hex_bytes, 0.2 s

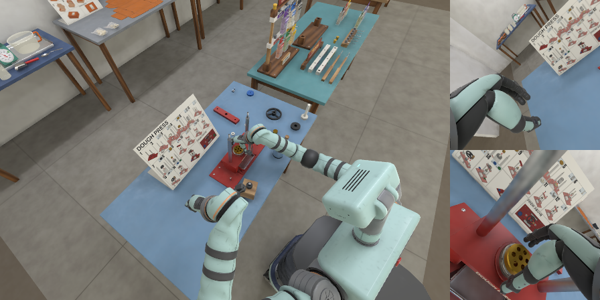R 27 910 609, 0 100 0, -82 0 58, 77, tips 13 -5 104, 18 84 105, 3 84 105. L -98 636 203, 0 100 0, 91 0 -42, 33, tips 12 -17 104, 17 -62 105, 4 -62 105. Base. Camera 1019, -4 83 55, 100 5 0

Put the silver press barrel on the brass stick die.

8017FC7D18008008000C1800800800800800800800800800800800800800800800962800800800800800800800800800800800800
